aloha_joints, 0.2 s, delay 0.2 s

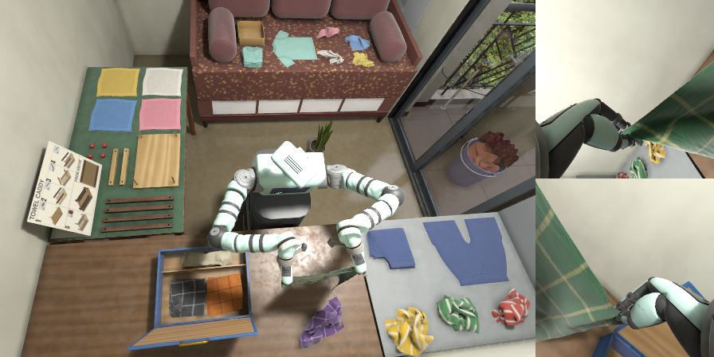R joints 105 50 -50 102 111 -129 117, 562 -85 342, 7 1 -100, 100 -6 7, 0, tips 12 39 103, 22 39 104, 2 39 106. L joints 141 63 -90 97 119 -122 100, 559 196 432, 10 40 -91, -97 -15 -17, 0, tips 9 -34 105, 18 -41 105, 4 -43 106. Torso joints 163. Base. Camera 718 -289 1580, -44 13 -89, 10 99 9
[2.457, 1.103, -1.579, 1.697, 2.076, -2.122, 1.753, 0.00, 0.009, -0.034, 0.105, 0.018, -0.041, 0.105, 0.004, -0.043, 0.106, 1.839, 0.871, -0.877, 1.773, 1.931, -2.245, 2.038, 0.00, 0.012, 0.039, 0.103, 0.022, 0.039, 0.104, 0.002, 0.039, 0.106, 0.163, 0.000, 0.000, 0.000]

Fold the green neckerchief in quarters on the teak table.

[2.310, 1.218, -1.484, 1.786, 2.024, -1.971, 1.522, 0.00, 0.014, -0.054, 0.097, 0.016, -0.029, 0.099, 0.004, -0.036, 0.102, 1.953, 0.828, -0.964, 1.679, 2.049, -2.358, 1.947, 0.00, 0.014, 0.052, 0.097, 0.016, 0.030, 0.100, 0.004, 0.033, 0.102, 0.163, 0.000, 0.000, 0.000]
